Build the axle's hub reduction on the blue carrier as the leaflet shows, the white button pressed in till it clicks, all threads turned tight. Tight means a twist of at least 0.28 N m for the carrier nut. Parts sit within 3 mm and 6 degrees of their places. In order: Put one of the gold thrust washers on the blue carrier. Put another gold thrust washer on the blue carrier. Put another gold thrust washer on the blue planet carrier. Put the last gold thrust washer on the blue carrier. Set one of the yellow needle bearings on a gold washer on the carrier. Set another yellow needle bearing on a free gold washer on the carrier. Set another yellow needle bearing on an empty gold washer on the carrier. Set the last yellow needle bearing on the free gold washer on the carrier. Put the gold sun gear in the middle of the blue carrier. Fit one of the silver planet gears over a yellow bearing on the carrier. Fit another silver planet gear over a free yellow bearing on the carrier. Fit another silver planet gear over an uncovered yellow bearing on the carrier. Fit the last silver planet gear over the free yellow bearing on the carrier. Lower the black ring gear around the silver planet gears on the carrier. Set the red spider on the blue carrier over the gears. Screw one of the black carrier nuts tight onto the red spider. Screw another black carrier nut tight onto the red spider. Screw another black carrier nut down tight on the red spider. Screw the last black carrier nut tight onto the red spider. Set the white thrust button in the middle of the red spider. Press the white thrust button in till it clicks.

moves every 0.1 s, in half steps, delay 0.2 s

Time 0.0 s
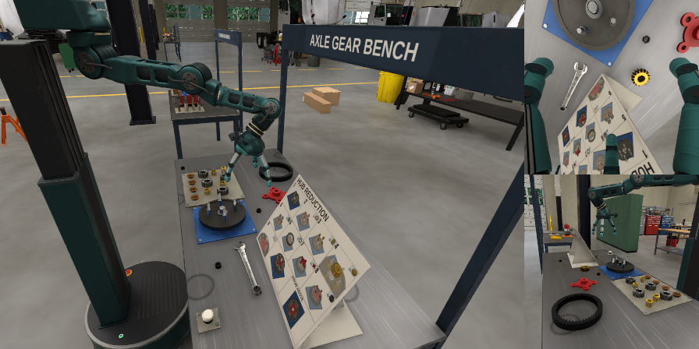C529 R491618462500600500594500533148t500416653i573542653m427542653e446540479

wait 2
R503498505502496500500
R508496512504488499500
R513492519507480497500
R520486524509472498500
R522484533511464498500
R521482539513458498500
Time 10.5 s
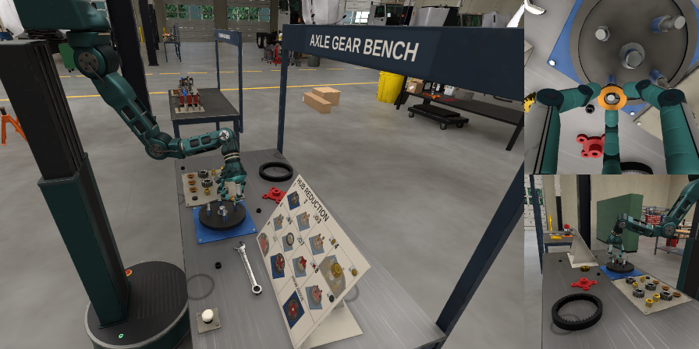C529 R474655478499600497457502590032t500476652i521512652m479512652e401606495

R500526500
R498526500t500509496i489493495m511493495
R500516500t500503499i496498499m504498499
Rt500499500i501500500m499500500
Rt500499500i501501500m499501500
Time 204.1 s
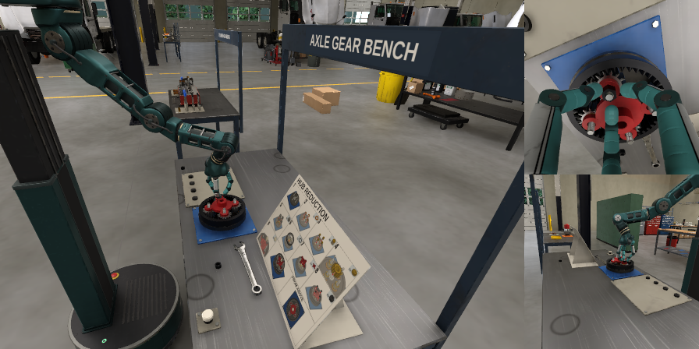C529 R458653486505600500594495466027t500478653i519511653m482510652e410571484

R500500502494384501500
R500500500494384499500
R498502500494384499500
R498500502494384499500
R498500502494384501500
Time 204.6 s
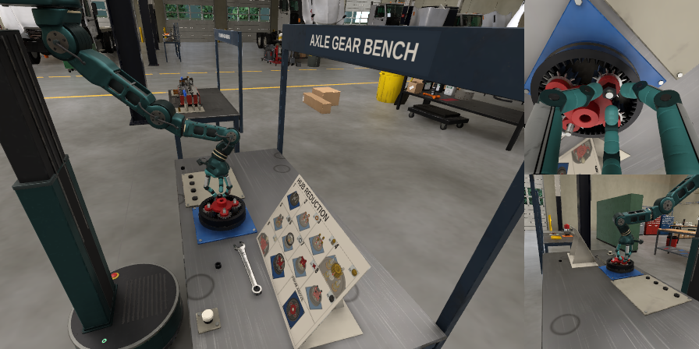C529 R458653486505600501574496567028t500478653i519511653m481511653e405576493

R500500500495384503500
R500502500495384503500
R498502500497384504500
R498504500497384504500
R498506500499388504500
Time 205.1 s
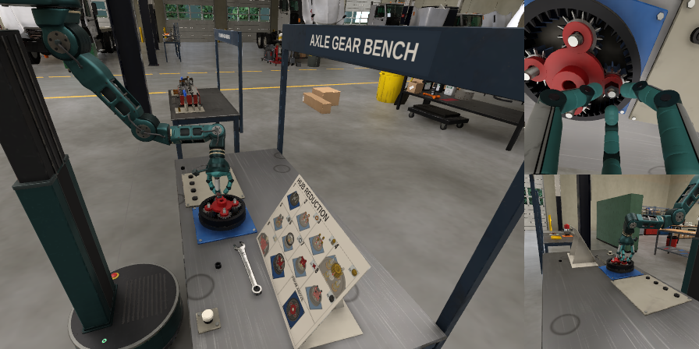C529 R458653486502600501475500597028t500478653i519511653m481511653e388589494

R498510498500424502500
R500512498500468500500t500502500i498499500m502499500
R500510500t500505500i495497500m504497500
Rt500505500
Rt500505500i495497500m505497500
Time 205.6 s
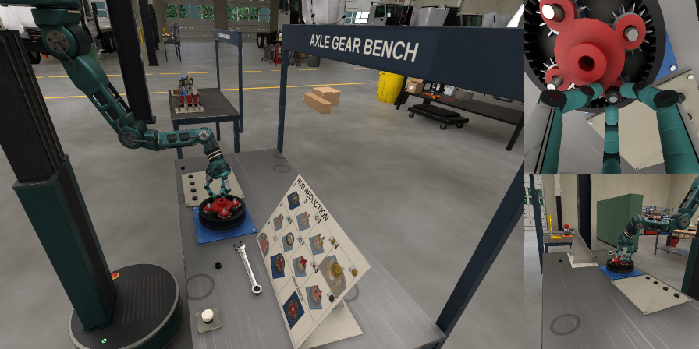C529 R458655486499600500427499568024t500480653i517510653m482510653e380593492

Rt500505500i500500499m505497500
Rt500503500m505497500
Rt500504498i493496497m505497498
Rt500517491i475486486m521488486
Rt500528481i462478471m534481470
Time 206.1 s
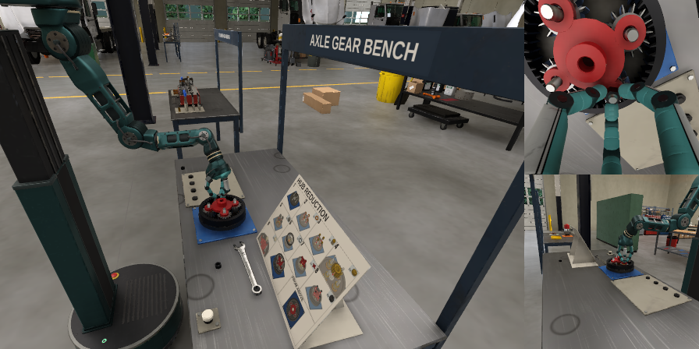C529 R458655486500600500427500569017t500484653i516509653m487508654e380593492

Rt500533476i458476461m540477460
Rt500529480i463478468m536479466
Rt500524485i467481474m533482472
R500500500498500500500t500527482i464479470m536480467
Rt500530479i461478465m539478462
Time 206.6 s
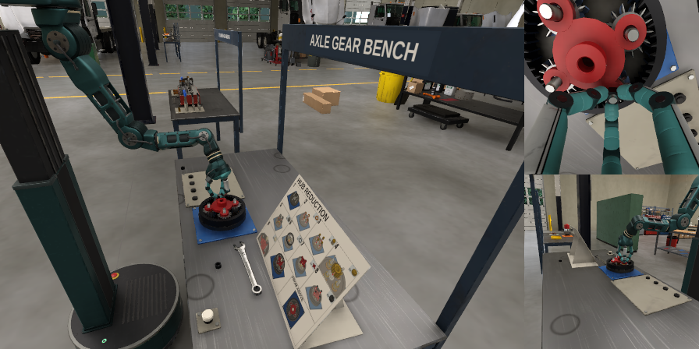C529 R458655486500600501427499569014t500486652i514508652m487508653e380594492

Rt500531478i459477463m540477460
R500500502498504500500
R500500502498532500500
R500500502498568498500i460477463
R502500500499588496500
R502500500499594496500i462478465m541477459
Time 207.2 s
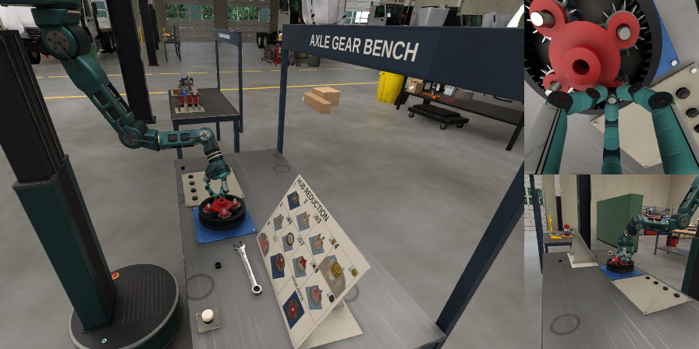C529 R458655486501600502445499584014t500485652i513507652m487508653e382592493

R502500500501596496500
R502500502501596496500
R502502502502596498500
R504500503502594498500m539478461
R504500503504584499500
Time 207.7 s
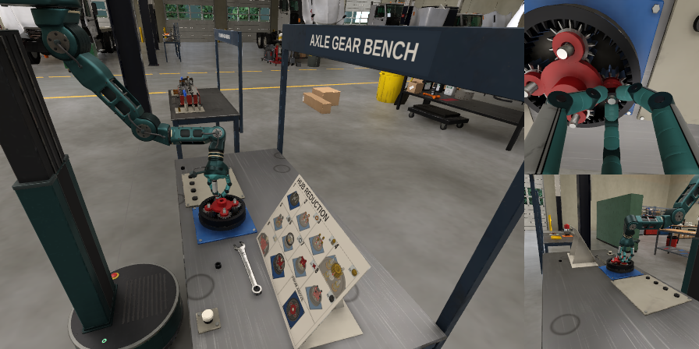C529 R458655486505600500528498596012t500486651i513507652m488507652e395585495

R504500503504570499500
R504500503504562499500
R504500503504558501500
R504500503502542500500
hold
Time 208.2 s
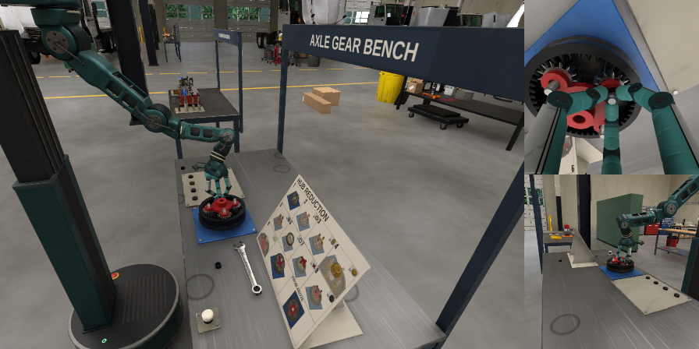C529 R458655486506600500578496562013t500486651i513508652m488507652e406575493

hold
R504500503500492498500t500528482i465481472m535480468
R504500503500478498500t500512494i484491491m517490490
R504498503500480500500t500499500i500500501m500500501
R504496503500488500500t500499500i501501500m499501500
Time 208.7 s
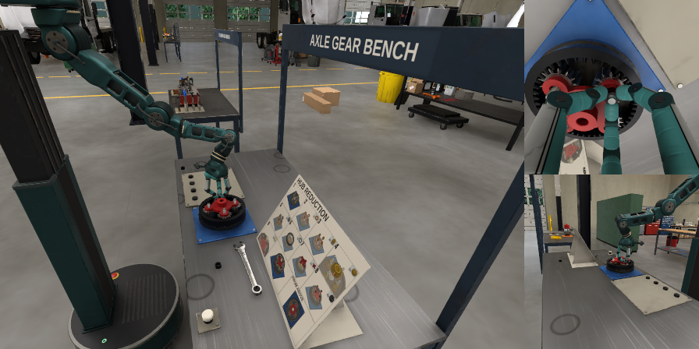C529 R458655486505600500578496563013t500485652i513508652m488507652e407575493

R504490503500488500500t500499500i501501500m499501500
R502484502498480502500t500499499i501501499m498501499
R502488500498452502500t500497499i503502499m496502499
R500496500498422502500t500495500i504502500m495503500
R498500500496408501500t500497500
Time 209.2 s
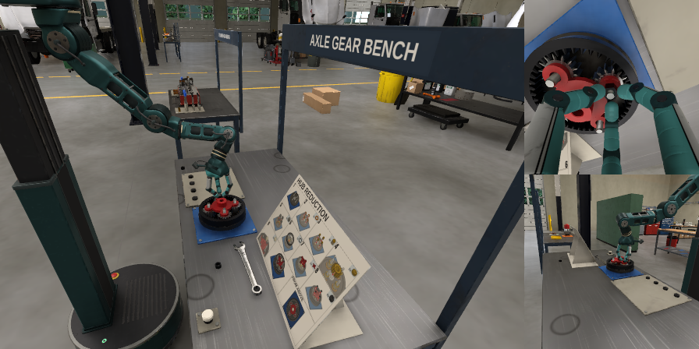C529 R458653486504600500564497577018t500482652i515509652m486508653e404578494

R498500500496406501500
R498500500497404504500t500500501
R497496504497410504500t500498501i502501500m498501500
R486480520498438502500
R471466541498466500500
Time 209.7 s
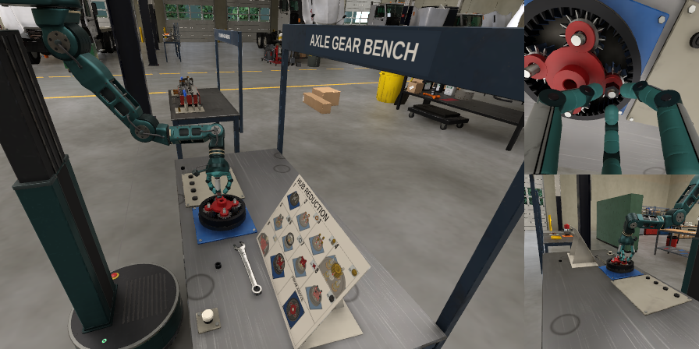C529 R458652486501600500477500597028t500478653i519511652m481511653e388589495

R456476565500474500500
R445496581500472500500
R440508588500470500500
R442514588500470502500
R444516587502470502500
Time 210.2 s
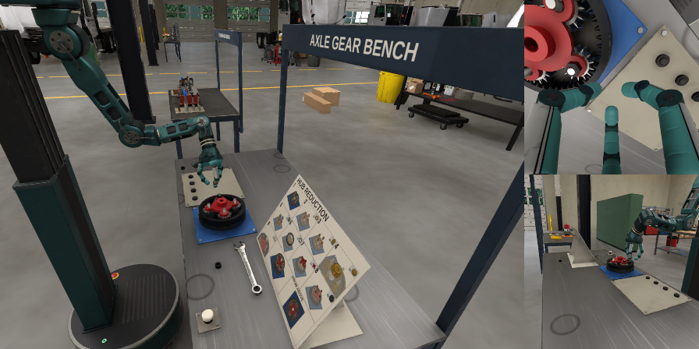C529 R448648501502600499451501587031t500476653i520512652m480512653e377594497

R444516585502468500500
R442516586502468500500
R442516586502470502500
R442516586502470502500
R442516586500468502500
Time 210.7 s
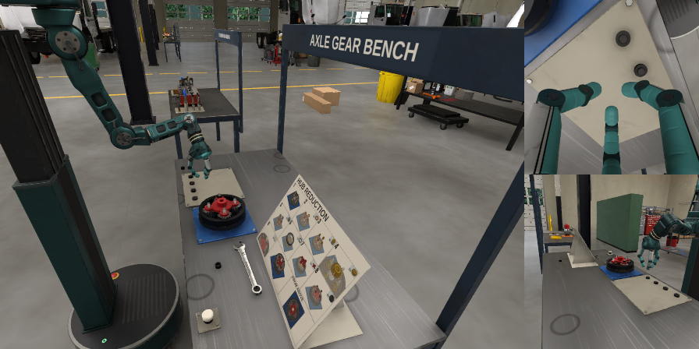C529 R431652527501600500426501567031t500476653i520512652m480512653e363598501

R444514587500468500500
R444514587502470500500
R442516586502470502500
R442516586502470502500
R444514587502468500500
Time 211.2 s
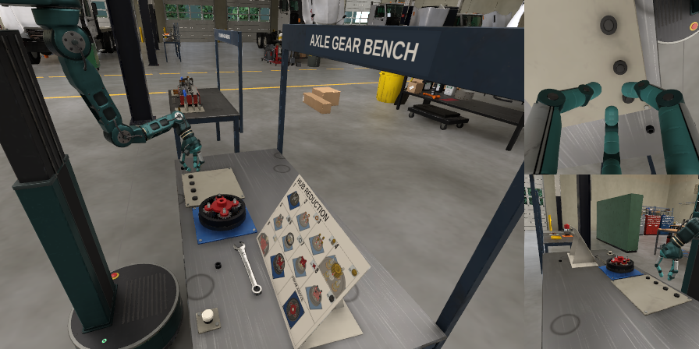C529 R415657551501600500410501543031t500476653i520512652m480512653e359598506

R444514585502468500500
R442514586500470502500
R442516586500470502500
R444516587502468500500
R447514581502470500500
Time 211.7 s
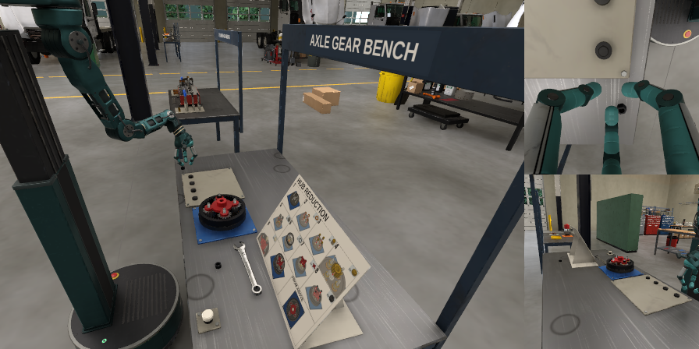C529 R401660572500600499402500518031t500476653i520512652m480512653e357596514

R465508550502482502500
hold
R500500500
hold
R502504498500500500500
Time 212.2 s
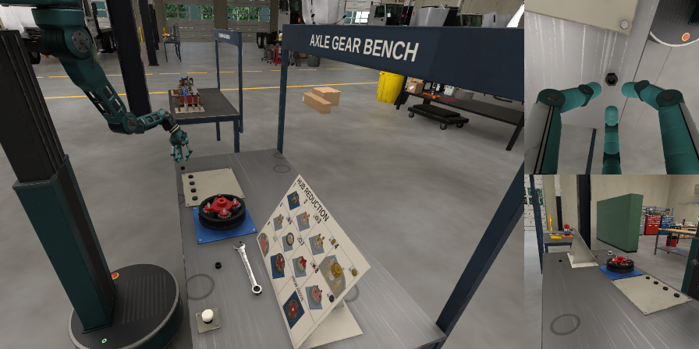C529 R391663586500600500400500501031t500476653i520512652m480512653e356593523

R502532500500492498500
R502560500500486498500
R500560500500490500500
R500540500
R500520498
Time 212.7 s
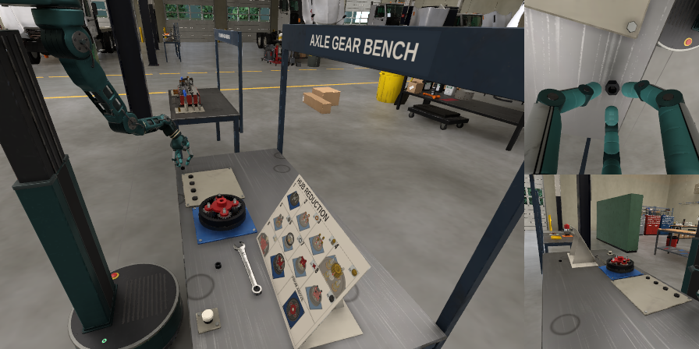C529 R392671585500600500400500495031t500476653i520512652m480512653e356592524

hold
hold
Rt500504500i498499500m503498500
Rt500506500i496498500m505497500
Rt500506500
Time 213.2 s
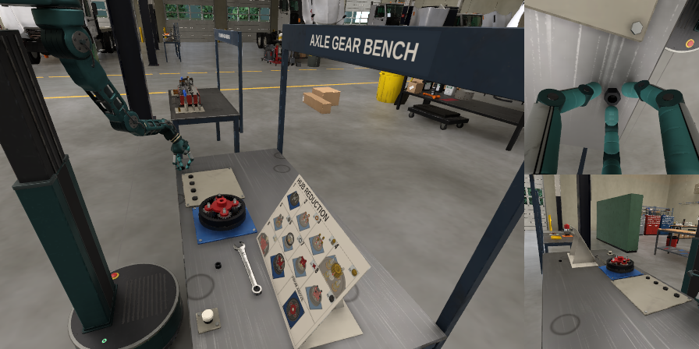C529 R392675585500600500400500494030t500477653i520512652m480511653e357591526

Rt500506500i496498500m505497500
Rt500506500i496498500m505497500
R500500500t500506500i496498500m505497500
Rt500502499i499500500m502499499
Rt500509495i489494494m511493493
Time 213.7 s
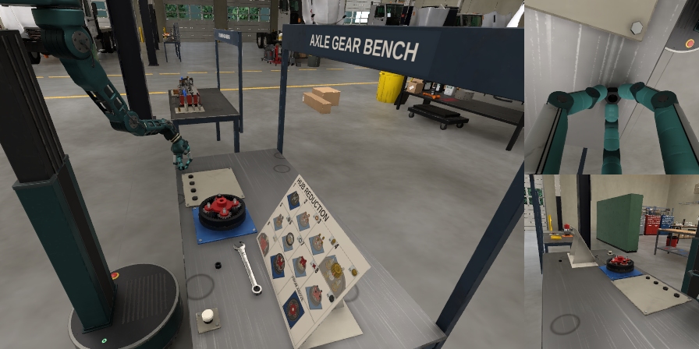C529 R392675585500600500400500494017t500485653i516509653m486508653e357591526

Rt500516490i480488487m521488486
Rt500522487i474485481m527484480
Rm526485481
Rt500520488i475486483
Rt500515492i482490489m520489488
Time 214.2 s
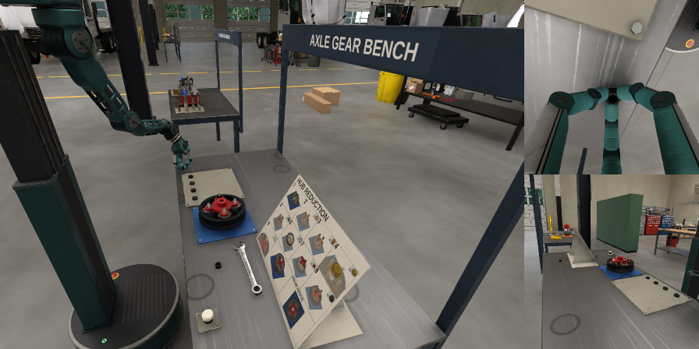C529 R392675585500600500400500494013t500487652i514508651m487507652e357591526

Rt500514493i483490490m519489489
hold
Rm519489488
hold
R500496500
R503472496
R507450487
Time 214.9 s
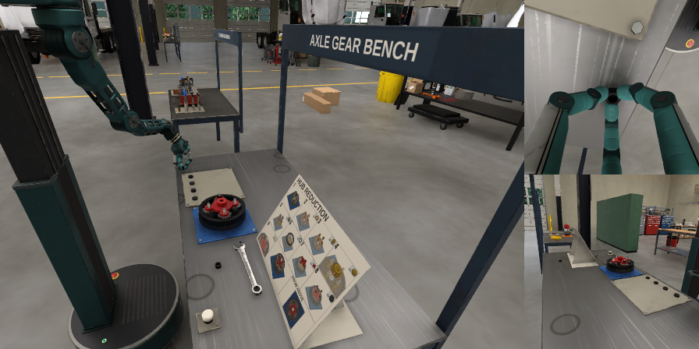C529 R392675585500600500400500494013t500487652i514508652m487507652e357591526

R522450460500504500500
R541462429500510500500t500516491i480489488m522488486
R553472411500512500500t500517490i480489487m522487485
R555478407500510500500t500519489i478487485m524486483
R555482407498510500500
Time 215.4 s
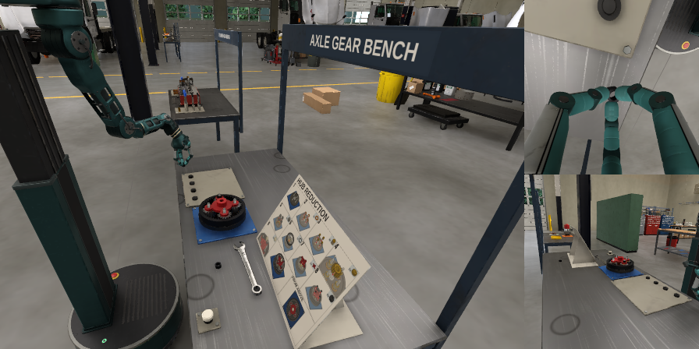C529 R398664575500600500400500499010t500488652i512507651m489507652e356597512

R555482409498510500500
R555482409500510500500i478487484
R555482409500512500500
R553482409498512500500
R553482407498510500500
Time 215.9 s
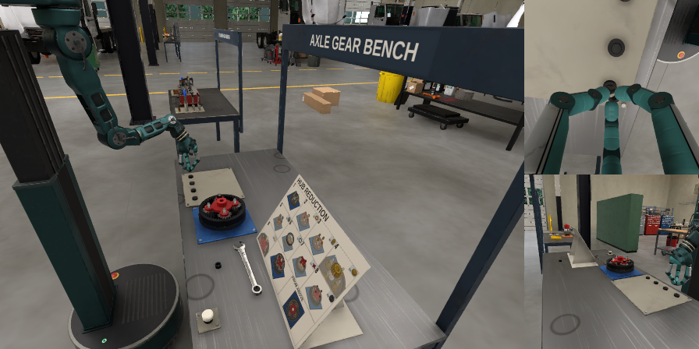C529 R412660552500600501400500507009t500488651i512507651m489507651e354599500

R555480407498510498500
R555480409498512498500
R555482409500512500500
R555482409500510500500
R555480407498510500500
